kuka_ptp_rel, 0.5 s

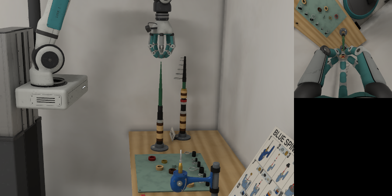R joints -27 9 100 0 71 -67, 498 226 438, 0 0 -100, -7 100 0, 26, tips 0 -21 146, 21 -7 146, 13 16 146, -12 17 146, -20 -7 146. Torso joints 744. Camera 629 -1504 681, -11 96 -25, 99 11 1

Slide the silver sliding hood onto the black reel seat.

PTP_REL {A1 0.52, A2 0.87, A3 3.42, A4 1.44, A5 -4.74, A6 -1.11}
GRIP(10.6)
SET_index({index_x 1.3, index_y -1.1, index_z 0.3})
SET_middle({middle_x -0.2, middle_y 1.7, middle_z 0.2})
SET_ring({ring_x -0.3, ring_y 1.8, ring_z 1.0})
SET_little({little_x -0.9, little_y -1.3, little_z 0.6})
